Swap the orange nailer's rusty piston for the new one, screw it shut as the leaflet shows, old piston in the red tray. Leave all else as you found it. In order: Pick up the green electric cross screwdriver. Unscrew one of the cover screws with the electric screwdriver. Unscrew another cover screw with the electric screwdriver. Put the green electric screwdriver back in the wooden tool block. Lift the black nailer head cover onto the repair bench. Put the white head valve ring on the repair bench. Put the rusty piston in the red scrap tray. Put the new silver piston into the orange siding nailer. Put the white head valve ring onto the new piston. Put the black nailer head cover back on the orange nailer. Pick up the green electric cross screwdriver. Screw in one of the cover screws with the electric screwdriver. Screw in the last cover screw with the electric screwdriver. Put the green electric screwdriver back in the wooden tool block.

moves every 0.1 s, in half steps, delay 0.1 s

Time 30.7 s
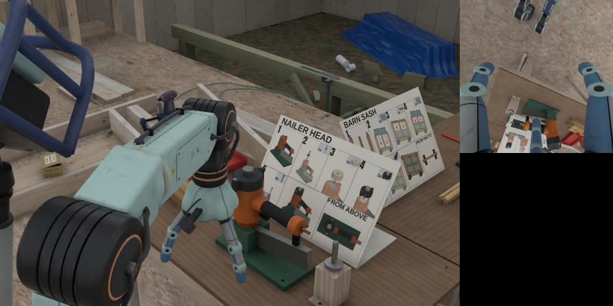C529 R495656444500600500438500579142t500418647i571541647m429541647e466592363

hold
B500501500
B502503500
B504506500
B505510500
B506513500
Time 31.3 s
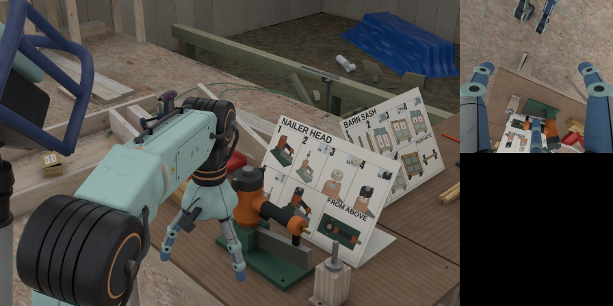C529 R495656446500600500438500579142t500418647i571541647m429541647e466592364

B508516500
B510518500
B512521500
B513524500
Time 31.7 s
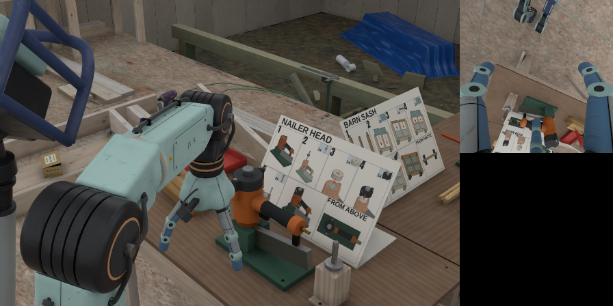C529 R493656453500600500438500579142t500418647i571541647m429541647e464592371

B514526500
B515528500
B517531500
B517532500
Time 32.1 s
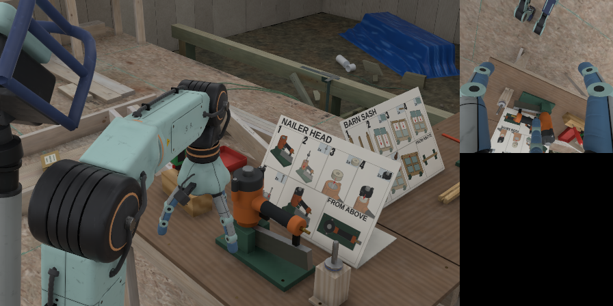C529 R491656466500600500438500579142t500418647i571541647m429541647e462592384

B518533500
B519535500
B520537500
B520538500
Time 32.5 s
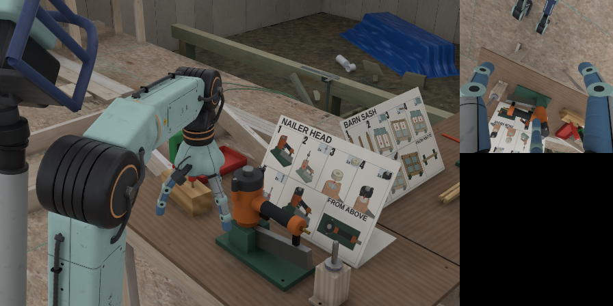C529 R488656482500600500438500579142t500418647i571541647m429541647e459592401

B520538500
B521538500
B521539500
B521539500
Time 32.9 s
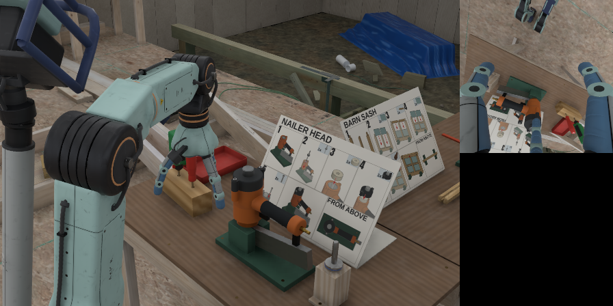C529 R485656501500600500438500579142t500418647i571541647m429541647e456592420

B521539500
B520538500
B520537499
B519535499
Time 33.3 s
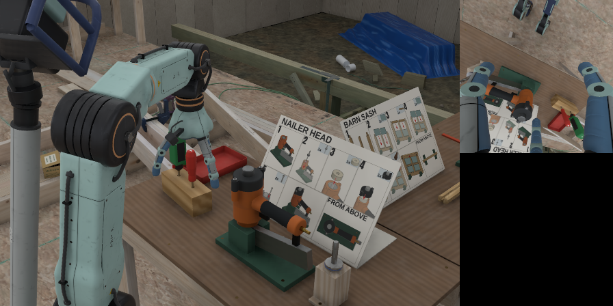C529 R482656521500600500438500579142t500418647i571541647m429541647e453592439

B518534500
B517532500
B517531500
B516530500
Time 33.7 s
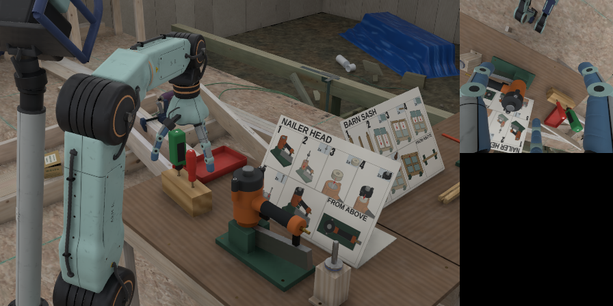C529 R479656538500600500438500579142t500418647i571541647m429541647e450592456

B515527500
B513525500
B512522500
B511519500
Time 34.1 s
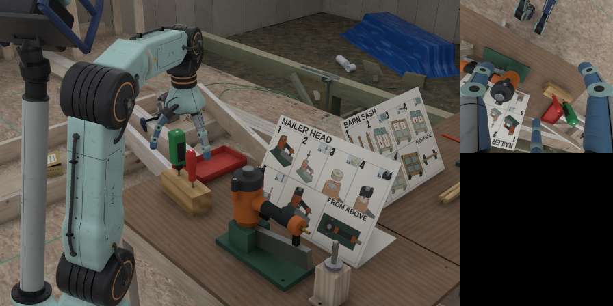C529 R476656551500600500438500579142t500418647i571541647m429541647e447592469

B509516500
B507514500
B505511500
B504508500
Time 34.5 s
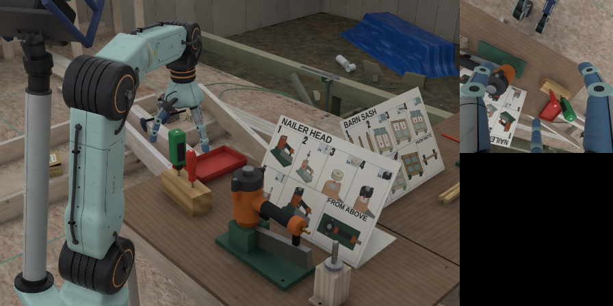C529 R475656559500600500438500579142t500418647i571541647m429541647e446592478

B503504500
hold
hold
hold
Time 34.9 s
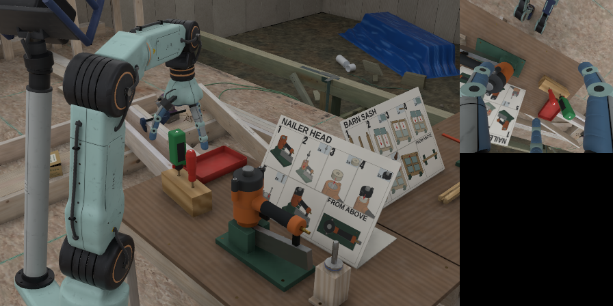C529 R475656562500600500438500579142t500418647i571541647m429541647e446592480

hold
hold
hold
R496504512500508500500t500502500i498499500m502499500
R493508528500518500500t500512500i490494500m510494500
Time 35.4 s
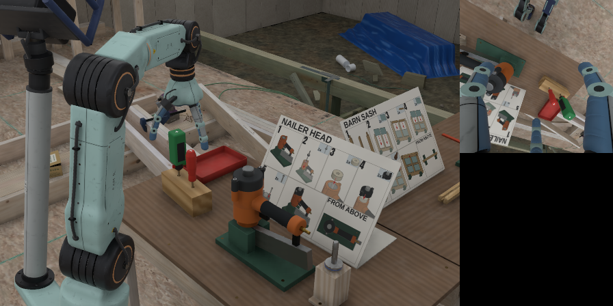C529 R475656562500600500438500579142t500418647i571541647m429541647e446592480

R490514551500534500500i490494500m510494500
R484520572500550500500t500510499i491495499m509495499
R481524589500562500500t500507499i491495499m509495499
R479526597502568501500t500506500i490495500m510495500
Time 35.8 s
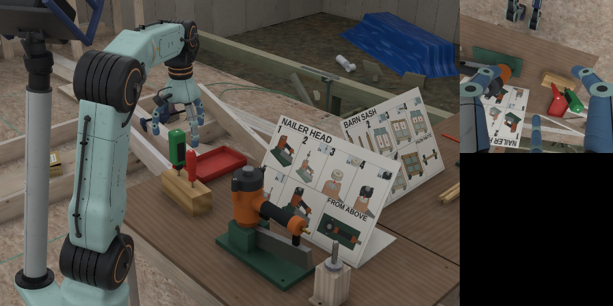C529 R472659572500600499460501592123t500430647i560535647m440535647e449593489

R477528600502570501500t500506500i489494500m511494500
R477528600502570501500t500506500i489494500m511494500
R479528601502570501500t500507500i490494500m510494500
R480528599502568501500t500508500i490494500m510494500
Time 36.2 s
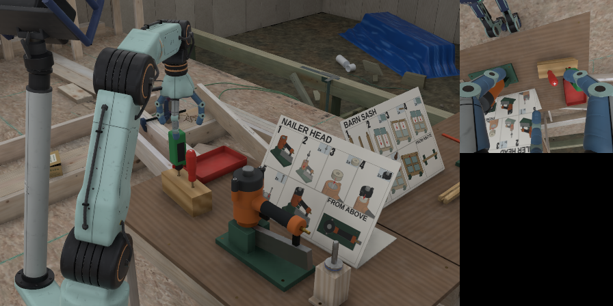C529 R467664594500600499512501599100t500438646i548528647m452528647e452599509

R478528598503568499500t500508500i490494500m510494500
R478528598503568499500t500509500i496497500m504497500
R480526595502566501500t500509500i496497500m504497500
R481526582502560501500t500510500
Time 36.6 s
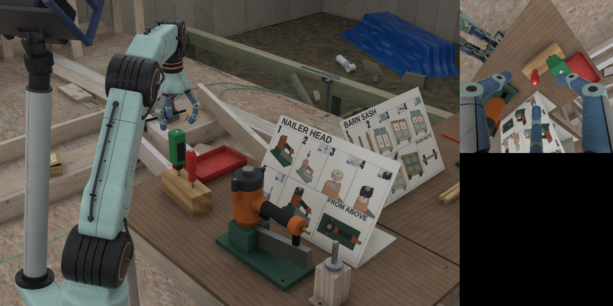C529 R463670616500600499560501580077t500447646i538522647m462522647e451610530

R489530553503538499500t500503500i494497499m506497499
R495532524503516499500t500514497i479489494m521489494
R499522506t500504499i495498499m505498499
R501516503t500516497i486492496m514492496
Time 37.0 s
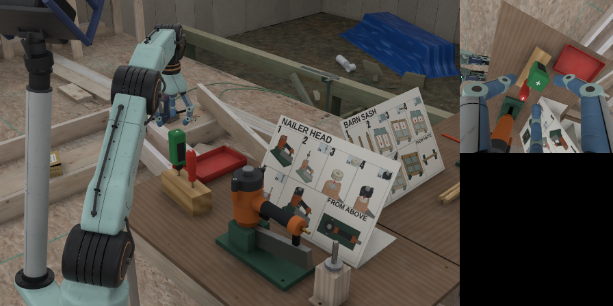C529 R460677628500600500581500558060t500457646i531518645m469518645e450619542

R500508500500500500500t500497502i511506503m489506503
R500502500
hold
hold
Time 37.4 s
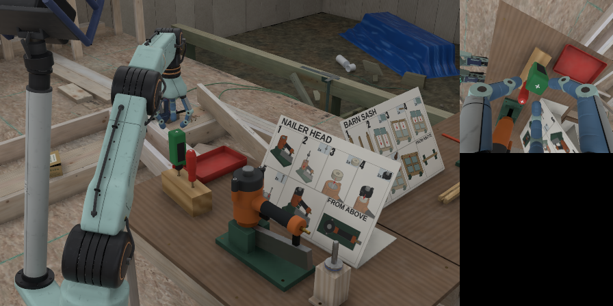C529 R460679629500600500581500558055t500462646i530517646m470517646e450619542

R504508500t500500499i501501500m499501500
R509518500t500501500
R513532500
R513548500
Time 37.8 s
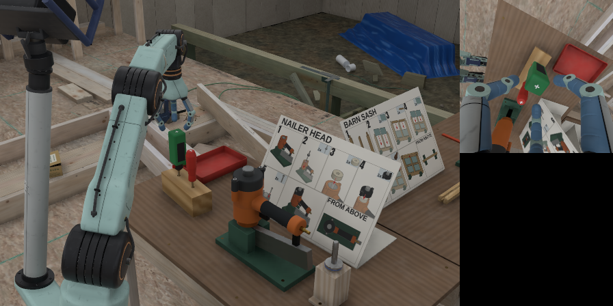C529 R461681629500600500581500558064t500460646i534520647m466520647e451620542

R508558502
R502562501
R500562500
R501556498
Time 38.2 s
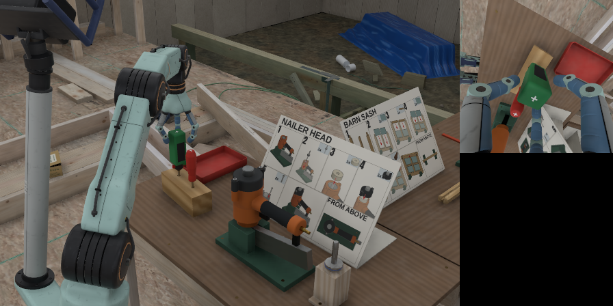C529 R462693629500600500581500558063t500461647i534520646m466520647e452621543

R501542498
R500526500
hold
hold
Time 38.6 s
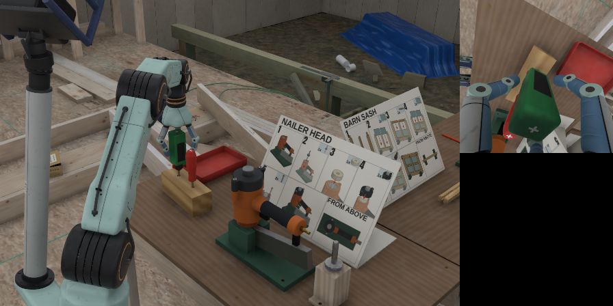C529 R463702629500600500581500558063t500461647i534520646m466520647e453622544

Rt500506500i495497500m505497500
Rt500512500i490494500m510494500
Rt500512500i490494500m510494500
Ri490494500m510494500
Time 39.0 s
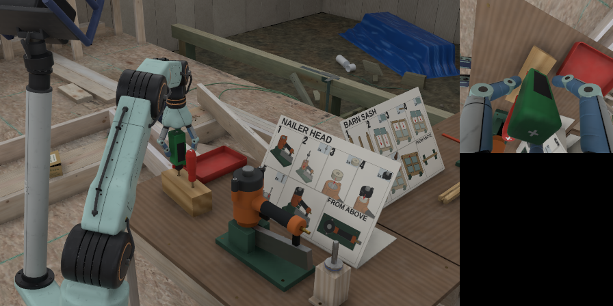C529 R463703629500600500581500558054t500466647i531518647m469518647e453622544

Rt500506498i493495498m506496498
R500502500t500519491i477486488m522487488
Rt500531484i464479476m535480476
Rt500533482i461478472m538478473
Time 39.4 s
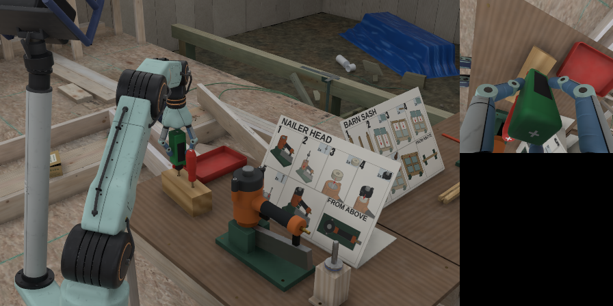C529 R462703629500600500581500558043t500471646i526515647m474515646e453622544

hold
Rm537479474
hold
Rt500530484m538480474
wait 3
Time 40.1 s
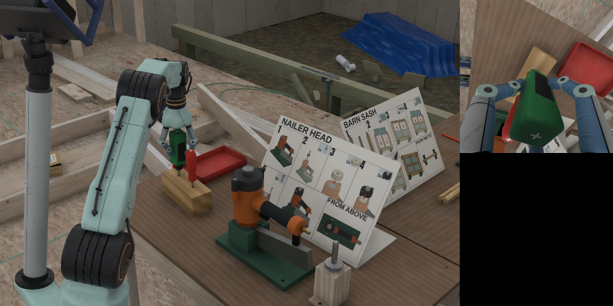C529 R462703629500600500581500558041t500473645i526515646m475514646e453622544

hold
R502496501
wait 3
R501486498
R501470498
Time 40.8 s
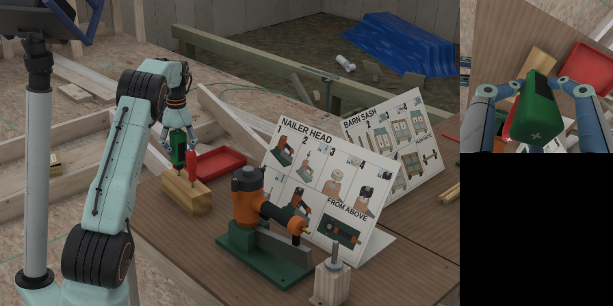C529 R463703629500600500581500558041t500473645i526515646m475514646e453622544

R500448500
R499432502
R500422500
R503420499
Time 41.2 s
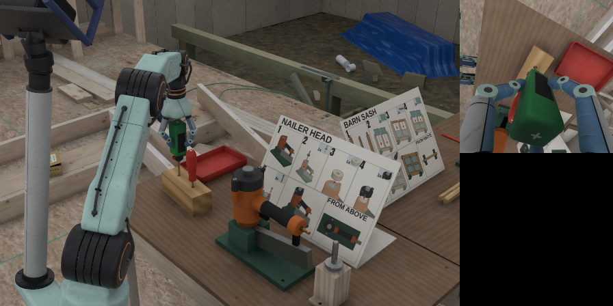C529 R463693629500600500581500558041t500473645i526515646m475514646e452621543

R513420497
R529420496
R556436486
R580452475
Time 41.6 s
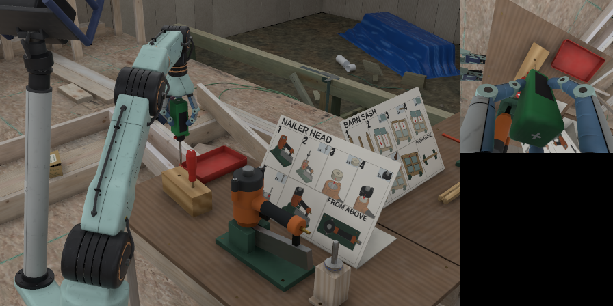C529 R466675628500600500581500558041t500473645i526515646m475515646e452620543

R581456458
R571456442501502498500i461479473m539481474
R562454433
R559452426
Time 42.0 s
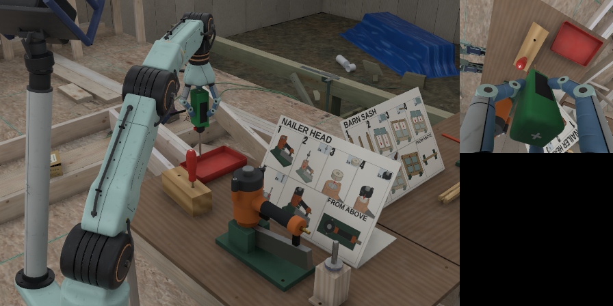C529 R481667621500600500582500558041t500473645i526515646m475515646e458617537

R556454427
R557454426
R557454426499500497500
R555454425
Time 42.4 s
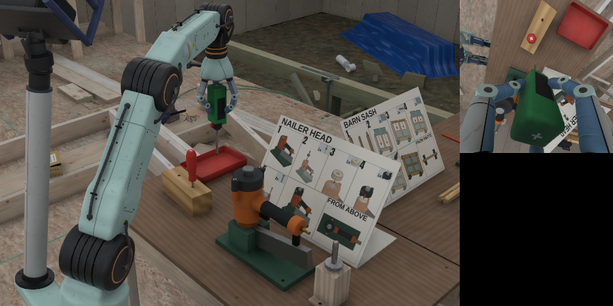C529 R494657605500600501582499558041t500473645i526515646m475515646e461609524

R554454427
R556454427
R557454426
R556454427
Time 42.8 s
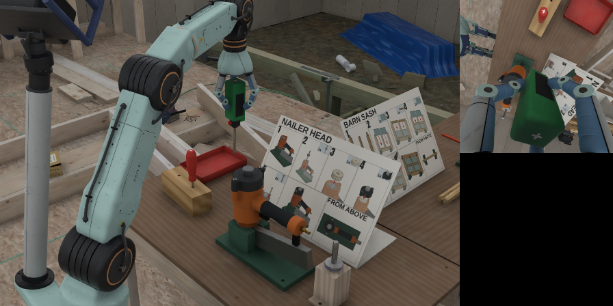C529 R508646587501600501582498558041t500473645i526515646m475515646e463604514

R553458430501500498500
R548464439
R534486454t500529485i460480472
R520510474
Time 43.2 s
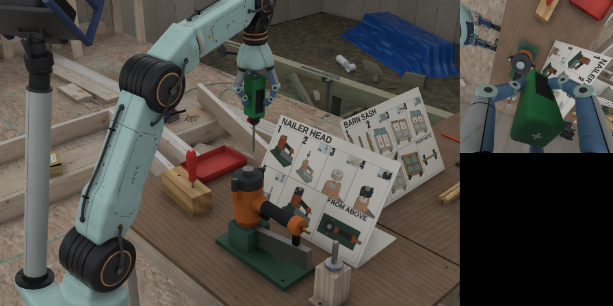C529 R518638573502600502582498558041t500473645i526515646m475515646e465602508

R507516490
R501512498
hold
hold
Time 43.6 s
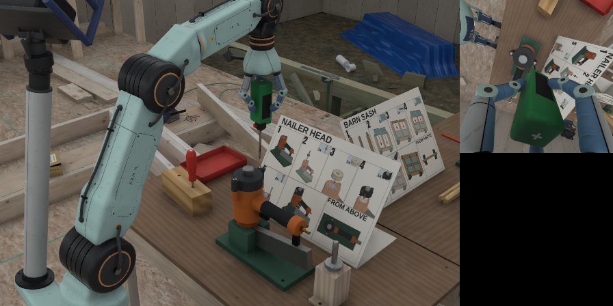C529 R522639568502600502582498558041t500473645i526515646m475515646e464601506

hold
R503508499
R504518497
R502520496
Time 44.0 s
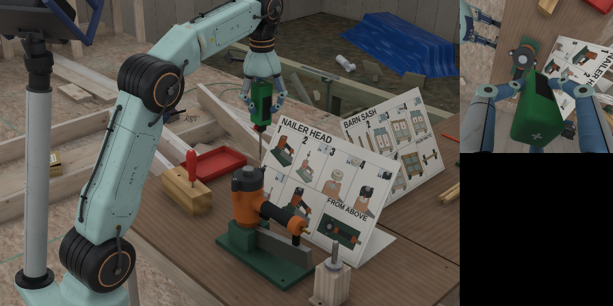C529 R523641568502600501582498558041t500473645i526515646m475515646e464601506

R499518497
R501514498499500497500
R500512500
R500506500500500500500
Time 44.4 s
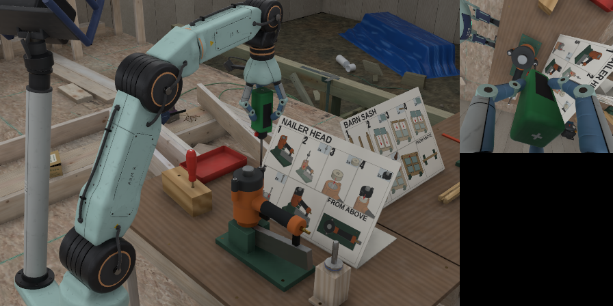C529 R523645568503600501582497558041t500473645i526515646m475515646e463600505

Rt500528486m539481473
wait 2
R500504500
R500506500
R500508500
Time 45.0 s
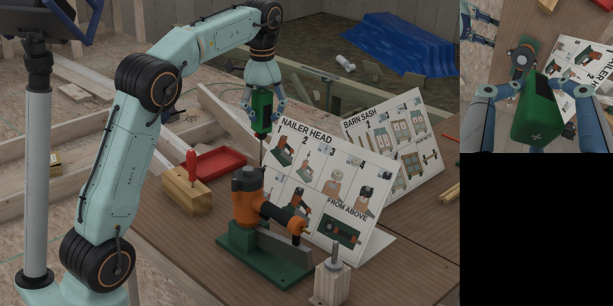C529 R523645568503600501582497558041t500473645i526515646m475515646e463600505

hold
R500508500
R500510500
hold
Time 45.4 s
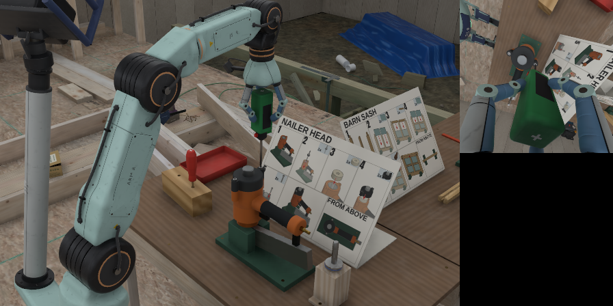C529 R523646567503600501582497558041t500473645i526516646m475515646e463600504

hold
hold
hold
hold
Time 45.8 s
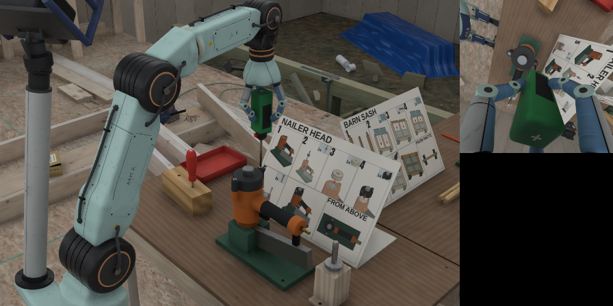C529 R523646567503600502582497557041t500473645i526516646m475515646e463600504

hold
hold
Rt500527487i460480471m540482473
R501510503
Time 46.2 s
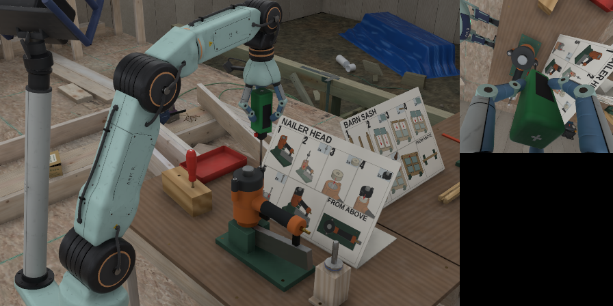C529 R523645567503600502582497557041t500473645i526516646m475515646e463600504

hold
hold
hold
hold
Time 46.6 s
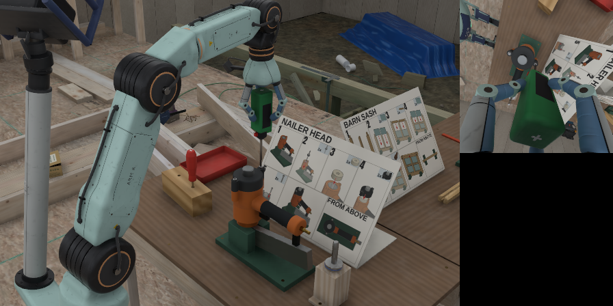C529 R523645567503600501582497557041t500473645i526516645m475515645e463600504

R502510501
hold
hold
hold
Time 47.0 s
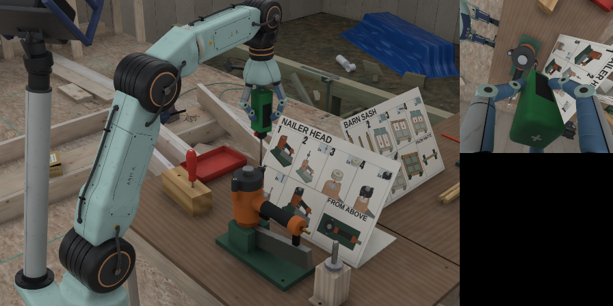C529 R523645567503600501582497557041t500473645i526516645m475515645e463600504

hold
hold
R501512503
R501510503
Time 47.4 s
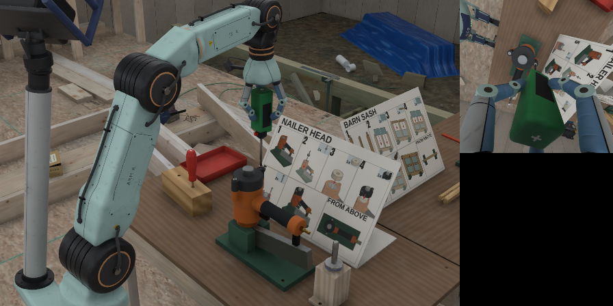C529 R523645567503600501582497557041t500473645i526516645m475515645e463600504

hold
R502512501
hold
hold
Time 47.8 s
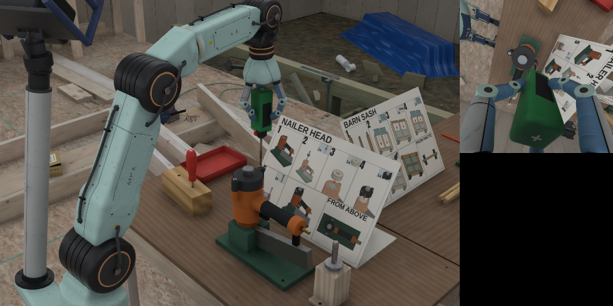C529 R523645567503600501582497557041t500473645i526516645m475515645e463600505

R501510503
hold
hold
hold
